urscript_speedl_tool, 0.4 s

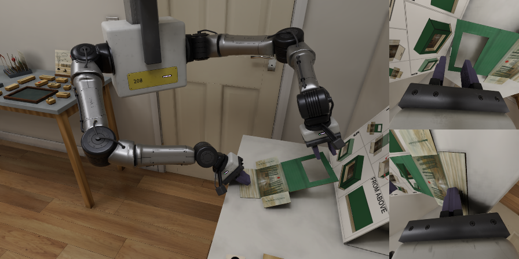R 167 612 662, 81 58 -6, -58 82 4, 0. L 391 480 641, 39 92 -3, -92 40 7, 34. Base. Camera 1427, -1 53 85, 100 1 0

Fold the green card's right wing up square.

speedl(in_tool([0.000, 0.000, 0.000, 0.00, 0.00, 0.00]), a=5) # right
rq_move(255) # right
speedl(in_tool([-0.003, 0.004, 0.001, 0.00, 0.00, 0.00]), a=5) # left
rq_move(163) # left
set_base([0.000, 0.000, 0.000])
